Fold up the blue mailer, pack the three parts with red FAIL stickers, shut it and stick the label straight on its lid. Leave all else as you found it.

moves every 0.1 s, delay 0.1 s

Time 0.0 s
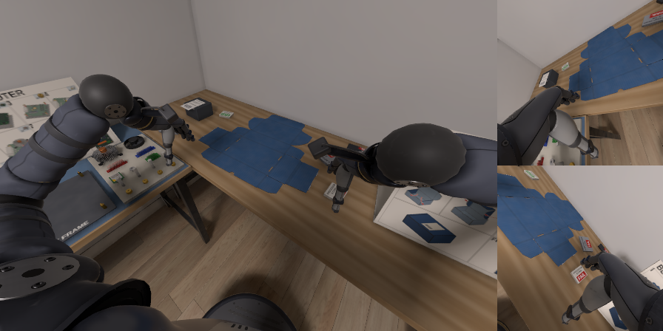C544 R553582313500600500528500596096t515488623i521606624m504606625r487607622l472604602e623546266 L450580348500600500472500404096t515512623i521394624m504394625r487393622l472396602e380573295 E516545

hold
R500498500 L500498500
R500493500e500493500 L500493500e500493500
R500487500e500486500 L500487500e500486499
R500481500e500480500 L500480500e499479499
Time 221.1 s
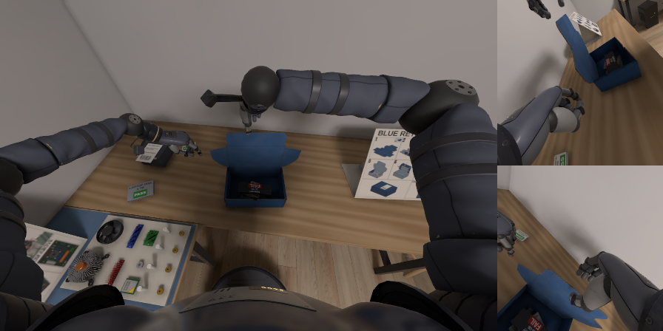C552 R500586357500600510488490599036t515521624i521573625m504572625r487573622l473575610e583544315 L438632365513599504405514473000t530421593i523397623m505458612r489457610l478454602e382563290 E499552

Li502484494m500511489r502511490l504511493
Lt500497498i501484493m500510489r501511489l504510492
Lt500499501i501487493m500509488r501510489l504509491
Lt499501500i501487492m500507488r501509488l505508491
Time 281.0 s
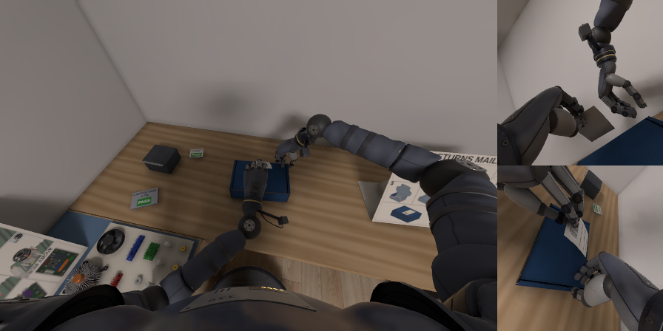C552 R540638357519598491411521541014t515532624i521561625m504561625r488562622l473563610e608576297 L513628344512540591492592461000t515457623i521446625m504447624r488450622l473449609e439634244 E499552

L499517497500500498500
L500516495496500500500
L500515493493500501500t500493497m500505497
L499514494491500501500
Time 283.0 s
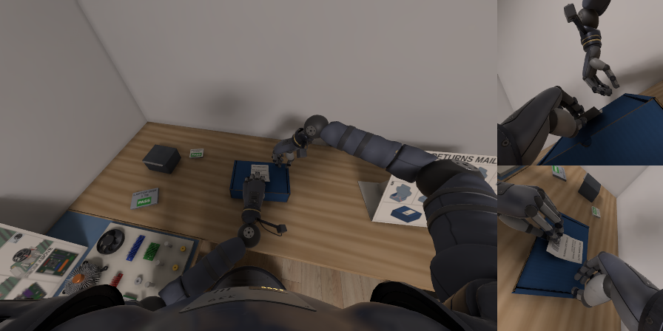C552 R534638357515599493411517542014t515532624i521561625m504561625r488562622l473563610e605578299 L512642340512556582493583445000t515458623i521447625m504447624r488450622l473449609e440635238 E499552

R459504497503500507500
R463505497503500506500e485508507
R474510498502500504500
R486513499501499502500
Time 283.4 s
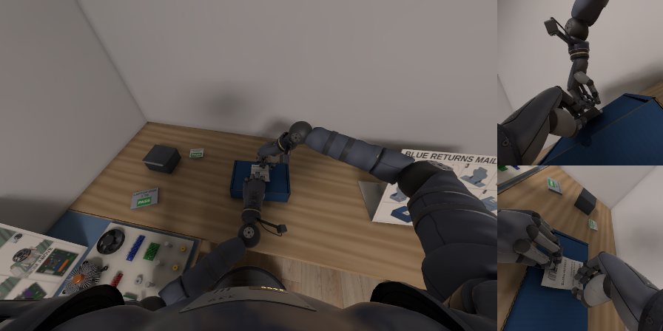C552 R517640356506600497410507542014t515532624i521561625m504561625r488562622l473563610e599582301 L512642340512556582493583445000t515458623i521447625m504447624r488450622l473449609e440635238 E499552

R494515499
R496513500
R498509499
Ri500502501
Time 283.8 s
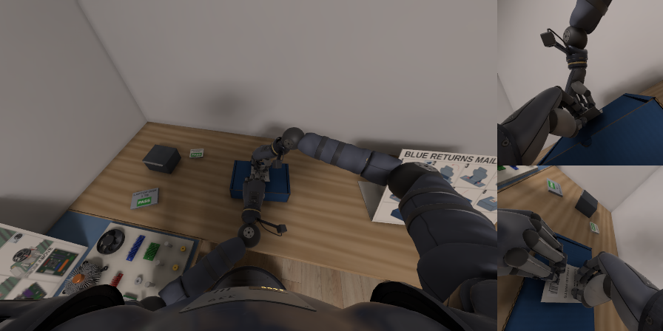C552 R514644357505600498409505542015t515531624i521560625m504560625r488562622l473563610e596584302 L512642341512556582493583445000t515458623i521447625m504447623r488450622l473449609e440635238 E499552

Rt501502500
R501508499t501504499i500501500
R500508499t501508498i500498499m500499500 Lt501494498i500505498m500503498
Rt501510498 L500498500t500498499i500502499m500501499
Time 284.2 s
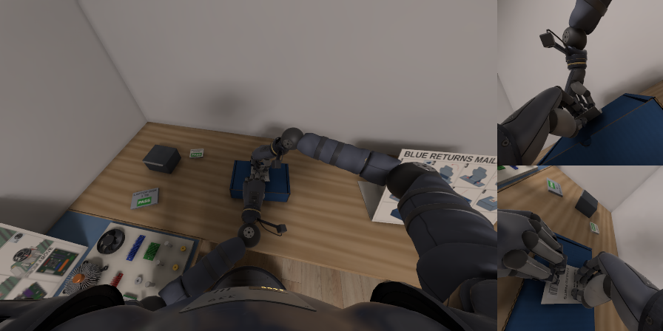C552 R513644357505600498409505542013t514532624i521560624m504560624r488562622l473563610e596584302 L512642341512556582493583445000t515458623i521447625m504447623r488450622l473449609e440635238 E499552

Rt502510498i500497500m500499500 Lt500501500i500499500m500499500r500499500l500499500
R502507498i500498500 L500497500t500502500i500498500m500498500r500497500l500497500
Rt502502499i500500501r500495500l500495500 L500495500t500503500i500496500m500496500r500496500l500496500
Rt501500500r500501500l500501500 L500495500t500504500i500495500m500495500r500495500l500495500
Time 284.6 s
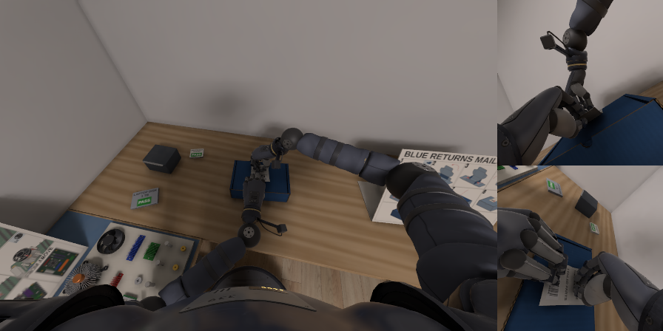C552 R513645356504600498409505542002t515540622i521557624m504557624r488561622l472563610e596584302 L512640341512556582493583445001t515461623i521445625m504445623r488448622l473446609e441635238 E499552

Rt500497501r500494500l500494500 L500496499t500508500i500493500m500493501r500489500l500492500
Rt500497501i500503501 L500498494t500508501i500494501m500494502r500492500l500492500
Rt500496501 L500499488t500508501r500492500l500493500
Rt500496501i500505501m500504501r500501500l500500499 L500498485m500498501l500494500
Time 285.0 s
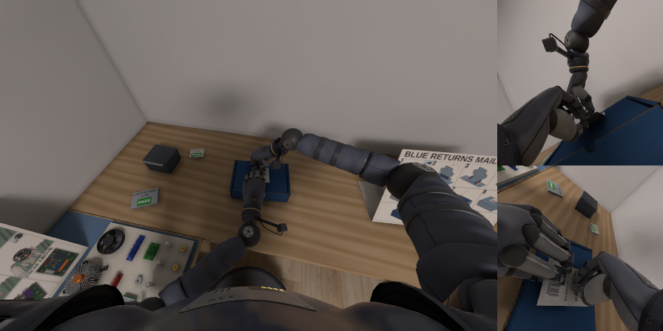C552 R513645356504600498409505541003t516538623i521555623m504557623r488556622l472558610e596584302 L512640339512556582493583445017t514470624i521438625m504439625r488439622l473439609e440635236 E499552

Rm500504502r500506500l500507500 L499498484i500499500m500499500
Rt499497501l500507500 L499499485m500499500l500498500
Ri500505502 L499499484t500500499
L499498483t500499499
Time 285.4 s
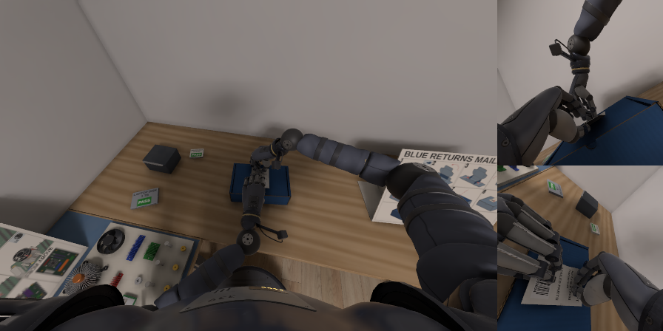C552 R513645356504600498409505541006t518535623i521556623m504557623r488561622l472563609e596584302 L511639334512555582493583445021t515473625i521437625m504437625r488436622l473434609e438634232 E499552

L500497484t500498499
L501492490t500498499
R504505501 L500487499t500498499
R511495500 L500484505t500498499
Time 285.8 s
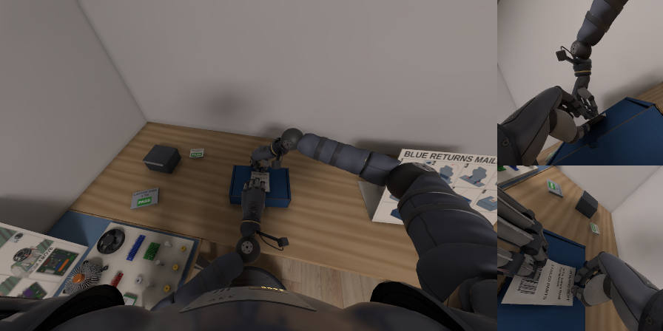C552 R513644356504600498409505542008t516535624i521557624m504559624r488561622l472564609e597584302 L511637330512556582493583445020t515472624i521437625m504437625r488436622l473434609e438634230 E499552

R520483499t499497501i500505501m499503501 L500485507499500501500t500498500
R533478498 L501491511496500502500e503501511
R527487497i500501500m500501500 L502496509496501502500
R512496499 L501499504
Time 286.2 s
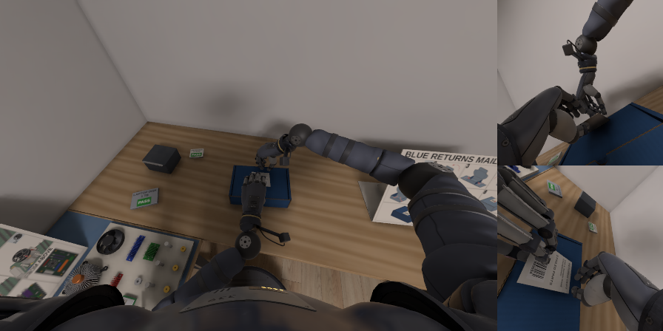C552 R523638355505600498409506542014t515532624i521562625m504562625r488561622l472564609e605580298 L511632333511559580491581442018t515470624i521437625m504437625r488436622l473434609e439634232 E499552

R500500500500500500500
R498500501
hold
hold
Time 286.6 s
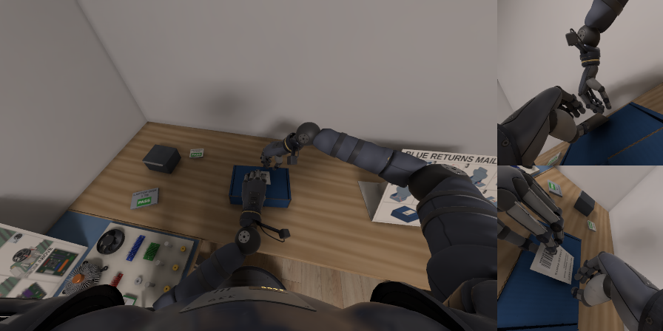C552 R524638355505600498409505542015t515532625i521562625m504562625r488561622l472564609e605580297 L512632333511559580490580441017t515470624i521437625m504437625r488436622l473434609e440634232 E499552

R511497499 L501500504498500501500t499500501
R523494499 L502501510495500502500
R538491498 L503501521490500505500e505500528
R548488496 L504501530486501507500e505499543
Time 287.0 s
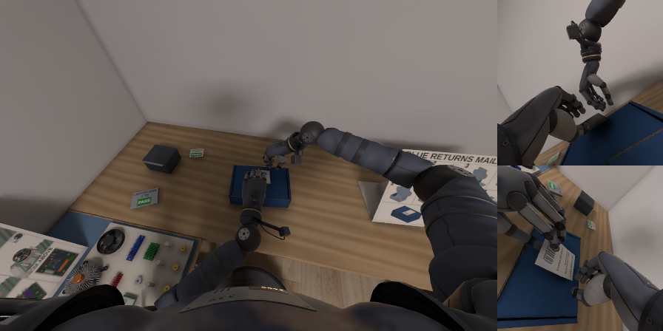C552 R533636355505600498409505542015t515532625i521562625m504562625r488561622l472564609e611578294 L512632338509566575488575435018t515470625i521437625m504437625r488436622l473434609e441635238 E499552

R553486496 L504500530483501506500e510497542
R551487496 L503500524481500504500e515495536
R544488496 L503500516481499502500e511493538
R534491496 L503501512481498501500e509491537
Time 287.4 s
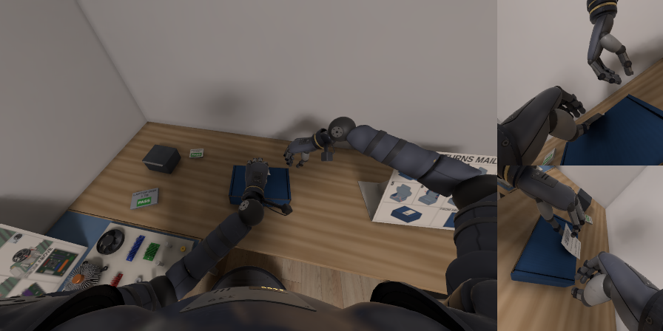C552 R552631353505600498409505542015t515532625i521562625m504562625r488561622l472564609e621573283 L513633347505581558483558420018t515470625i521437625m504437625r488436622l473434609e446633254 E499552

R518495498 L503502510481497501500t500500499e508489538
L503501510481497500500e505486540
L503501510481497500500t500501499e506484538
R500500500 L502501510481497500500e508483535
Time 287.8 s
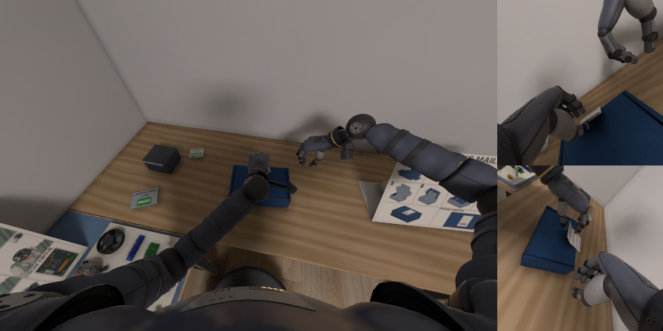C552 R559629352505600498409505542015t515532625i521561625m504562625r488561622l472564609e624572281 L515635351502595530487530406017t515470624i521437625m504437625r488436622l473434609e449627271 E499552

L502502509481497500500e506481536
L503504509482497500500e502479535
L502512509487497500500e498482526
L501520508492498500500t501500501e495489516
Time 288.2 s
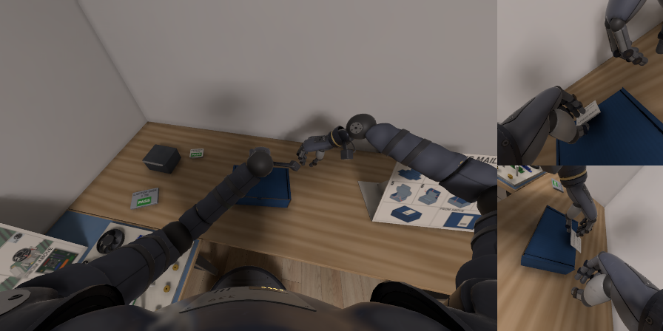C552 R559629352505600498409505542015t515532625i521561625m504562625r488561622l472564609e624572281 L516636354501600508490508401018t515470624i521437625m504437625r488436622l473434609e450619284 E499552

L500516504e496496507
R499500500 L499507501499500500500
L500501500
Lt500499500
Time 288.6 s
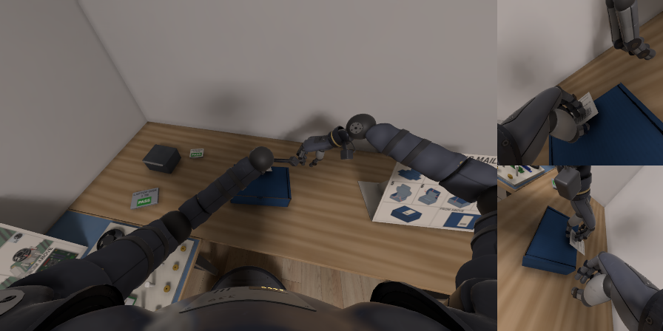C552 R559629352505600498409505542015t515532625i521561625m504562625r488561622l472564609e624572281 L516641355500600502492502400018t515470625i521437625m504437625r488436622l473434609e449618286 E499552

hold
hold
hold
L500500500504500500500
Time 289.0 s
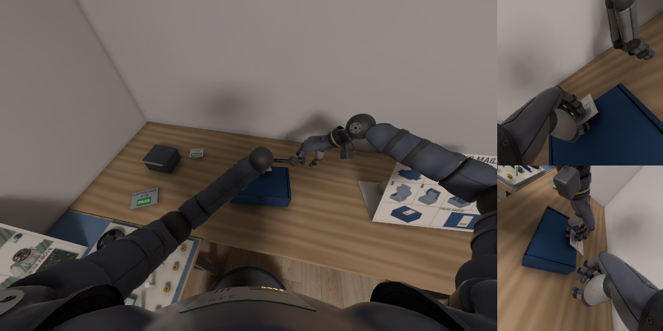C552 R559629352505600498409505542015t515532625i521561625m504562625r488561622l472564609e624572281 L516641355500600503492503400018t515470625i521437625m504437625r488436622l473434609e449618286 E499552

L500499499508500500500
L500499498513501500500
L500498497517501500500
L500498497519501500500
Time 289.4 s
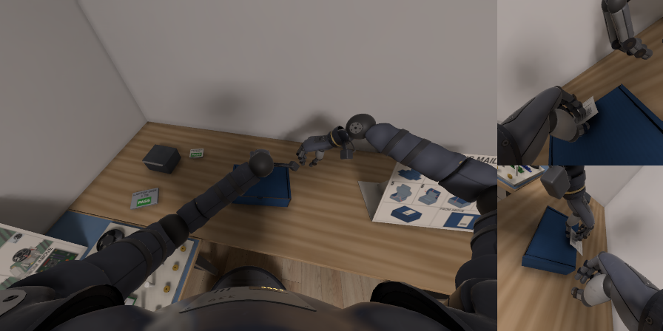C552 R559629352505600498409505542015t515532625i521561625m504562625r488561622l472564609e623572281 L516641355500599517491517402018t515470625i521437625m504437625r488436622l473434609e445621282 E499552

L500499497519501500500
L500500497519501500500t499500499
L500500497519501500500e488505489
L500500496519501500500
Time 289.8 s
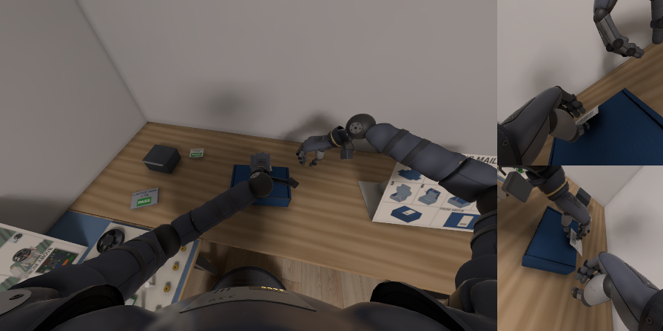C552 R559629352505600498409505542015t515532625i521561625m504562625r488561622l472564609e623572281 L516640355501590544489543411017t515470624i521437625m504437625r488436622l473434609e440624277 E499552

L500500497519501500500t500501500
L500501497518501500500
L500500497518500500500
L500501496518500500500
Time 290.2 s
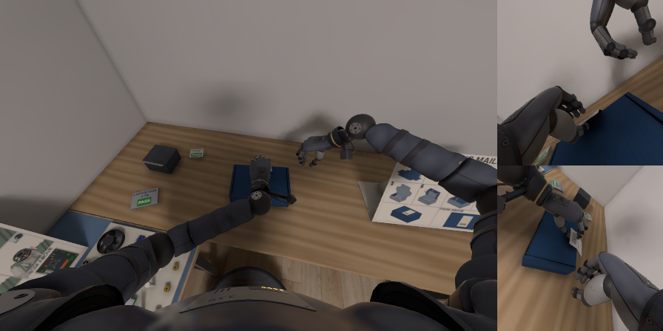C552 R559629352505600498409505542015t515532625i521561625m504562625r488561622l472564609e624572281 L516640354502575566488566426018t515470624i521437625m504437625r488436622l473434609e437626272 E499552

L499501497517501501500e495501498
L500501498515501501500
L500500499512501500500
L500501498509501499500t501500501
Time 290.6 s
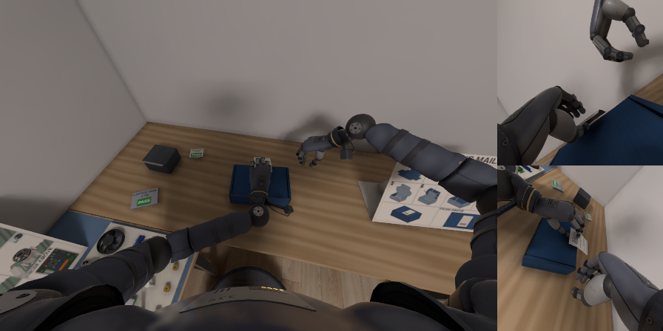C552 R559629352505600498409505542015t515532625i521561625m504562625r488561622l472564609e624572281 L516639354502557582487582444018t515470624i521437625m504437625r488436622l473434609e436627271 E499552

L499501499506500500500
L500500499
hold
hold
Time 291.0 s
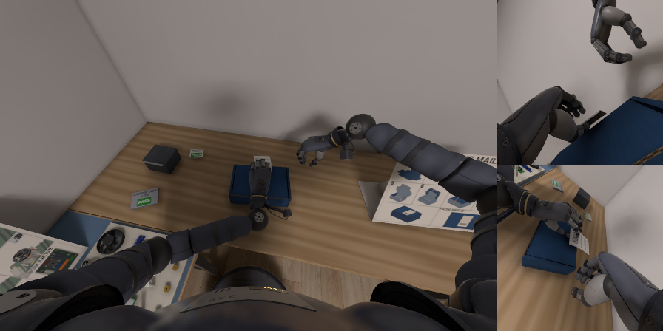C552 R559629352505600498409505542015t515532625i521561625m504562625r488561622l472564609e624572281 L516639353502551586487585450018t515470625i521437625m504437625r488436622l473434609e436627271 E499552

hold
hold
Lt499500499
Lt499498499i500502500m500502500r500503500l500502500
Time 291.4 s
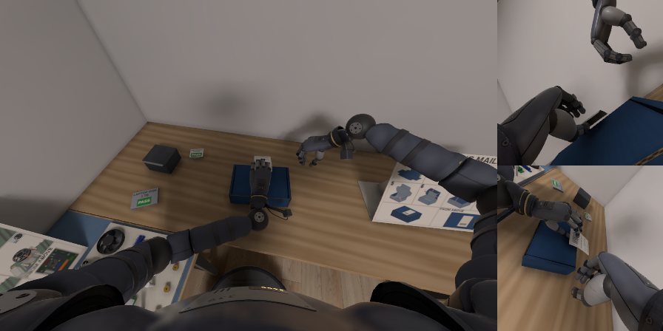C552 R559629352505600498409505542015t515532625i521561625m504562625r488561622l472564609e624572281 L516639353502551586487585450018t515470625i521437625m504437625r488436622l473434609e436627271 E499552

R494503500499500499500 L500494500i500505500m500504500r500505500l500505500
R487506499499500497500 L499487499t500501500m500504500
R482508499498500496500 L498483497501501499500t500501500i500505500m500505500r500505500l500505500
R481508499498501496500 L498482494501501498500i500505500m500505500r500505500l500505500
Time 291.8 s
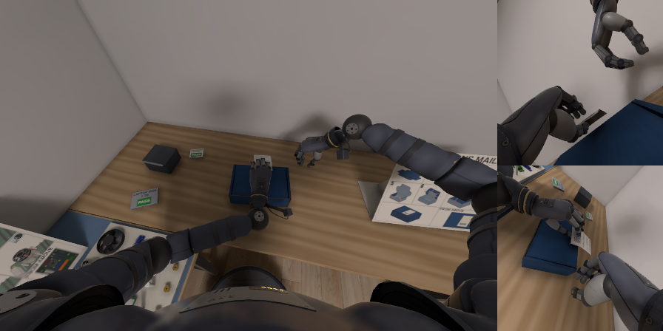C552 R555631352508600497409508542015t515532625i521561625m504562625r488561622l472564609e621573284 L516635353503551586487585450013t515469624i521441625m504441625r488440622l473439609e435626271 E499552

R481508500499501496500 L497482491502502496500i500505500m500505500r500505500l500505500
R482508499499500496500 L496482488503503495500i500506500m500505500r500505500l500505500
R482508499498500497500 L495484483504503494500i500505500m500505500r500505500l500505500e485499496
R482508499498500497500 L495487479505503495500t501497500i500502499m500499500r500505500l500505500
